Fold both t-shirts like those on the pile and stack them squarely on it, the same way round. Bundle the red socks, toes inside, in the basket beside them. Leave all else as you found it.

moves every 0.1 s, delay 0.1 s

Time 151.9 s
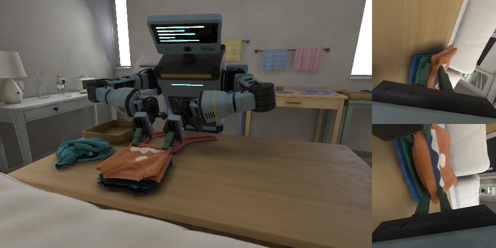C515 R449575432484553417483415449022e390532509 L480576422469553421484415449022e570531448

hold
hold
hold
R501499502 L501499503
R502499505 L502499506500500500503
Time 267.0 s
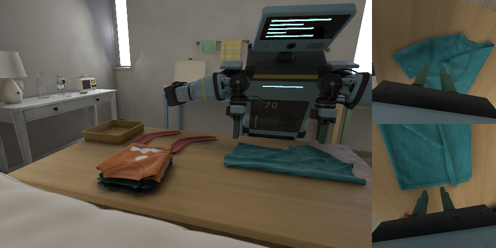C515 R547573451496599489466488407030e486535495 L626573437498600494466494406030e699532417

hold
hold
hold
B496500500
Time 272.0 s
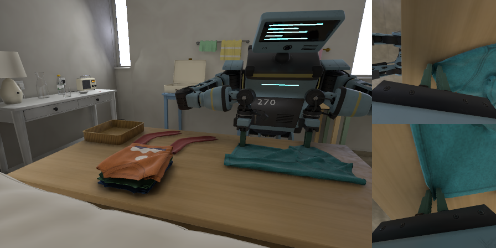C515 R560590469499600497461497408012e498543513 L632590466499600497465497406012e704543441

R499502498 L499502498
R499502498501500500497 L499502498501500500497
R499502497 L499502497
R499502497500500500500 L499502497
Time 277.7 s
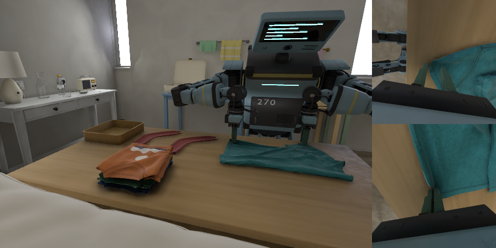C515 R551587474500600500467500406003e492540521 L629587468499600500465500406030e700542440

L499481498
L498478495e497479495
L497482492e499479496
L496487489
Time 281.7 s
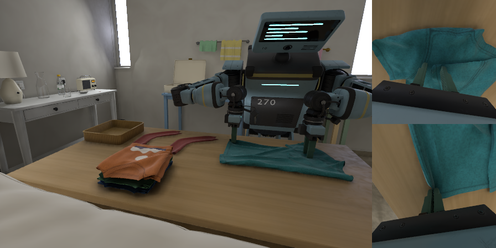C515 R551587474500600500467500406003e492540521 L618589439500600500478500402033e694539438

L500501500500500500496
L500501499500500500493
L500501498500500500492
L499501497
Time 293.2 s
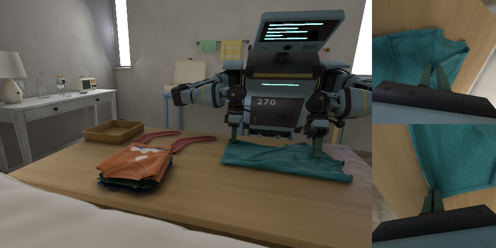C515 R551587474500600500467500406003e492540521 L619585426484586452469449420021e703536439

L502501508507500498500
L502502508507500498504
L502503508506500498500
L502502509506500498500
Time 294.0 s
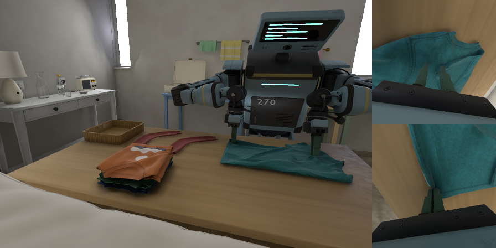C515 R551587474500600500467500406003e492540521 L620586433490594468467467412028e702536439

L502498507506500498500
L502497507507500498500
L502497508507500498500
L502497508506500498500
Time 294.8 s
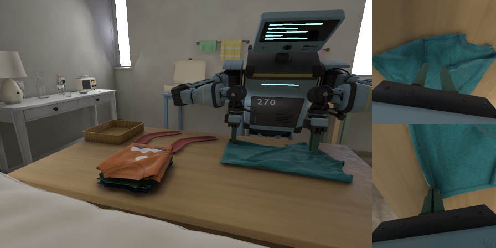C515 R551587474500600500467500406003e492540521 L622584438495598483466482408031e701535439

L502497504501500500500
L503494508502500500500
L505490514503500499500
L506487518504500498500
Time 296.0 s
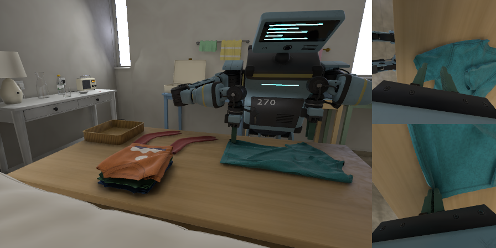C515 R551587474500600500467500406003e492540521 L629577459498600496465496406034e702533439

L505505520
L505506517
L504505512501500500500
L502504508
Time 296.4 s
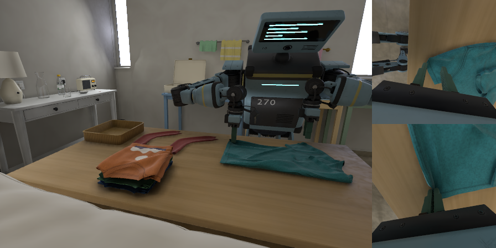C515 R551587474500600500467500406003e492540521 L631579467499600497465497406034e701535439

hold
hold
L500500500
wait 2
L500503500
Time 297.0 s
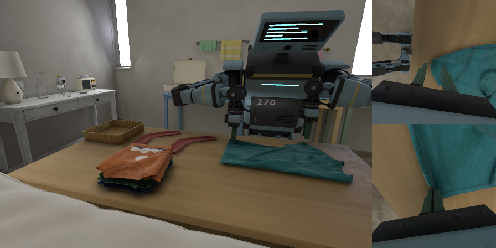C515 R551587474500600500467500406003e492540521 L631580469499600498465498406034e701536439

L500507501
L499511502
L499514502
L499514502
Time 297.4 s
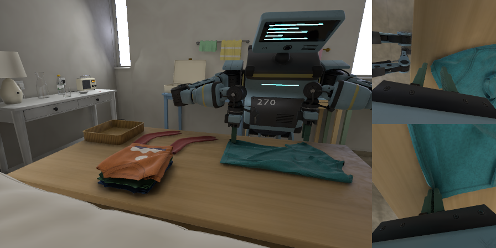C515 R551587474500600500467500406003e492540521 L631585470499600498465498406034e701539439

L499512502e498503501
L499508502
L499505501
hold
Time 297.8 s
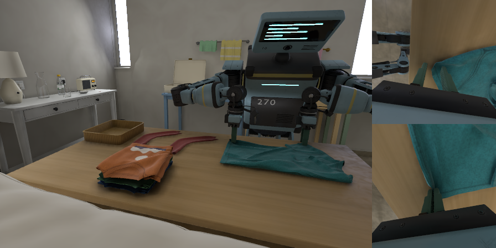C515 R551587474500600500467500406003e492540521 L631588470499600498465498406034e700540440

hold
L500500500
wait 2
L500501500
hold
L500502500
L500502500
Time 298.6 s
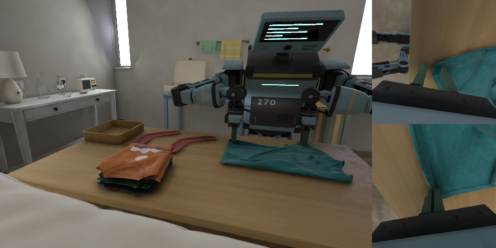C515 R551587474500600500467500406003e492540521 L631589471499600498465498406034e700540440

L500502500
L500502500
L500502500
L500502500500499500495
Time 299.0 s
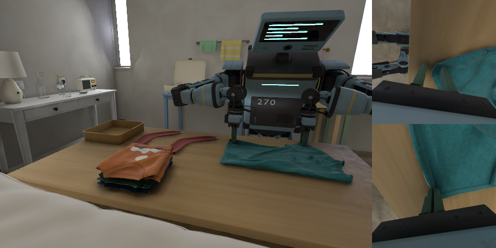C515 R551587474500600500467500406003e492540521 L631590471499600498465498406034e701541440

L500502499
L500502498500500499492
L499501498
L499502498501500500493
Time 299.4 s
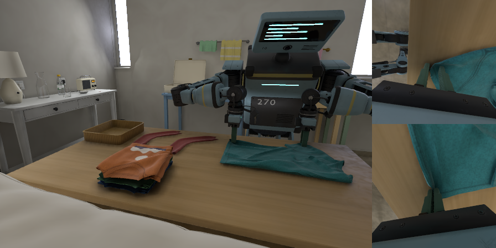C515 R551587474500600500467500406003e492540521 L630590470499600497466497406023e700541440

L499502497
L500501498500500500497
L499502497
L499502498500500500496
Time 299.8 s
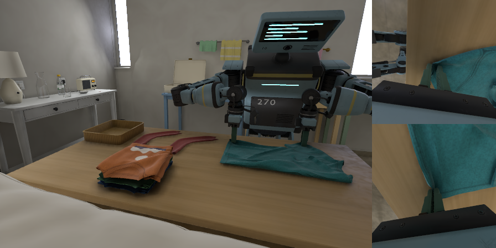C515 R551587474500600500467500406003e492540521 L630590469499600498466498406013e701541440

L499501498
L500502498500500500497
L499502497
hold
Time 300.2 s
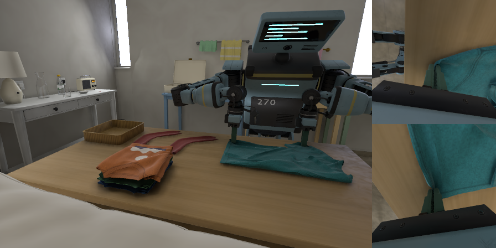C515 R551587474500600500467500406003e492540521 L630590468499600497466497406004e701541440

L499502497
L499501497
hold
L500502499
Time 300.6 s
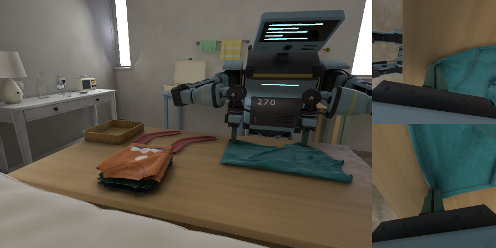C515 R551587474500600500467500406003e492540521 L629590467499600498466497406004e701540440

hold
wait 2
R500499500 L500498498501500499500
R500497500 L500493497
R499495499500501499500 L499486495502500500500
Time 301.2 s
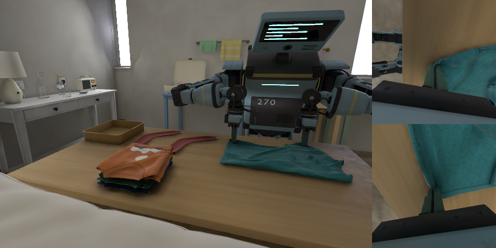C515 R551586474500600500467500406003e492540521 L629590467500600498466498406003e701540440

R499494499501501499500 L499481494502501499500
R499494498501501500500 L499480493502501499500
R499494497501501500500 L498481492502500499500
R499494497502501499500 L498482490502500499500
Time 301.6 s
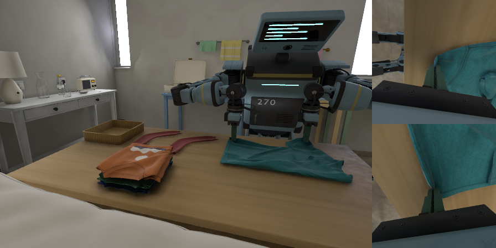C515 R551584473500600501466501406003e492539521 L629582464501600501465501406003e700536439

R499494497502500499500 L498482490503500499500
R498494496502500499500 L497482488
R498493496503500499500 L496483487502500499500
R498493495503500499500 L496484486502501499500
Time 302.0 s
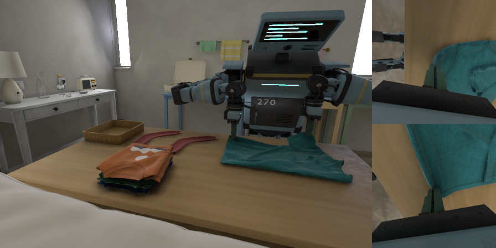C515 R550581472502600504465504406003e492538520 L628574460502600504466504406003e700532438

R498494494503500499500 L496485486503500499500e499483498
R498495494503500499500 L496487485503500499500e499478498
R498496494503500499500 L495489484502500499500e496484499
R498496493503500499500 L494491483502500499500e495492499
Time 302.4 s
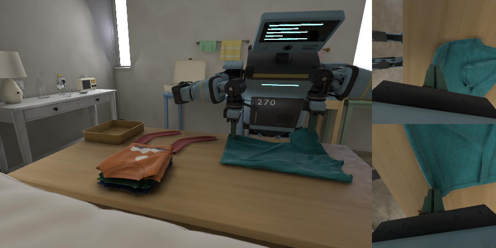C515 R549579470504600509465509407003e493537517 L626568453503600508465509407003e699525437

R497497492504500499500e502491494 L494492482503500499500
R497498492504500499500e502490493 L494493482503500499500
R497496492504500499500e503491494 L494493481503500499500e493491498
R497497492504500499500e504495493 L494495480503500499500e493486499
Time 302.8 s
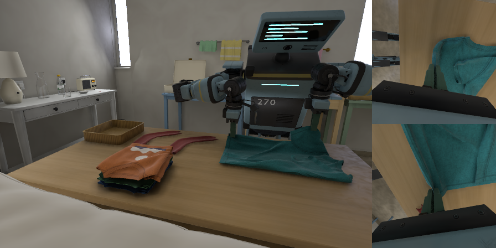C515 R548577466505599514465515407003e495534515 L623564446505599512465513407003e696522437

R497498491503500499500e504497493 L493496480503500499500e491489500
R497499491504500498500e504496493 L493497480503500499500
R497499492504500498500e504494493 L493498480503500499500
R498500492504500499500e505493492 L494501480503500499500
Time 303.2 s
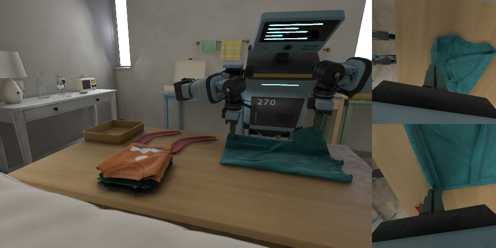C515 R546576463508598520466521408003e496532512 L620562437507598517466519408003e692518436

R497501492504500499500e505494492 L493503481503500499500e486495500
R497502492505500498500 L493505481503500499500e484491499
R497502492505500498500 L492506480503500499500e485494500
R497503492504500499500 L493507481503500499500
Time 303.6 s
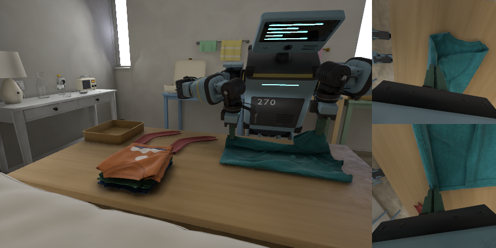C515 R545577459510596527467529410003e499530508 L618563428509597522466524409003e686517436

R497504492504500499500e505496494 L493508482504500499500
R498504493505500498500e506495492 L493510483504500499500
R498503493504500498500e506494492 L493510483503500499500
R498505494504500499500 L494512484503500498500
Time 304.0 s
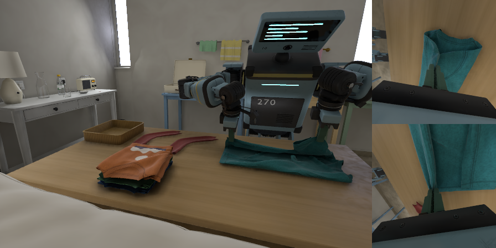C515 R544578456513593533467536412003e501529505 L614567420510595528466530411003e678518436

R497506494504500499500 L494514485503500498500
R498507495505500498500 L495516487503500499500
R498507496505500498500e507500493 L496518489504500499500
R499508498504500499500e506498494 L497519492504500499500
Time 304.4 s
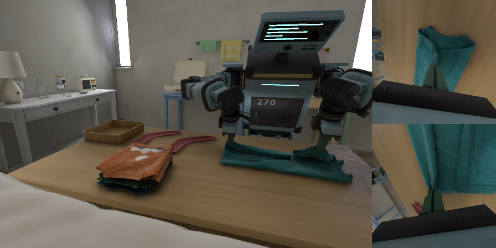C515 R543581453515591540469542415003e504529501 L612573413513594533467535412003e669521437

R500508499503500499500e505499495 L497518494503500499500
R500508501503500499500e504503496 L498518496502500499500
R500508501503500499500e503504498 L499516498502500499500
R500506501e502502498 L500512499
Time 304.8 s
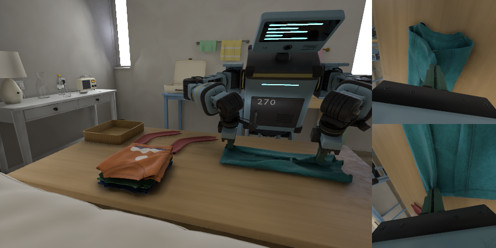C515 R543584453517588545470548418003e507529499 L611581410514591538468541415003e661526439

R500504501501500500500 L500507500501500499500
L500503500
hold
hold
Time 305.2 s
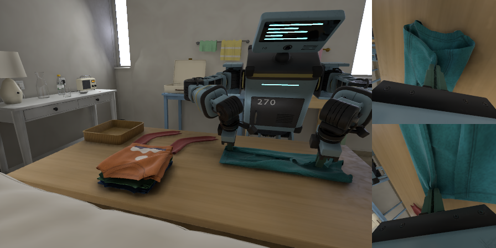C515 R543586453517587547470550419003e507530499 L611584410515590540468543415003e659528440

hold
L499500498
R500500499 L499500496500500501500
R499500499 L499499496
L499499497
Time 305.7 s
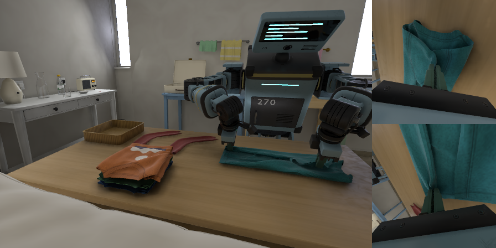C515 R543586453517587547470550419003e507530499 L611584409515591540468542415003e657528440

L499499498
hold
hold
hold
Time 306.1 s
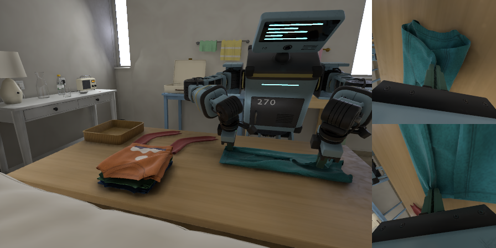C515 R542586453517587547470550419003e507530499 L610584408515591540468542415003e656528441

R499498497499500500508 L499499498498499501507
R498497494498500500520 L498497496496499501519
R497498491496500501500 L497498492494500502500
R496500488493500502506 L496500489491500503507
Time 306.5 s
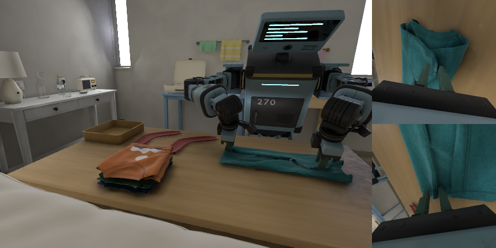C515 R542586451517588545470548418023e508529498 L610583407513592536468539413022e657527440

R496501487491500503500 L495501488490500504500
R495501487491500504500 L495502487489500504500
R494500486490500504500 L495501486489499504500
R495498485490500503500 L495499486490500504500
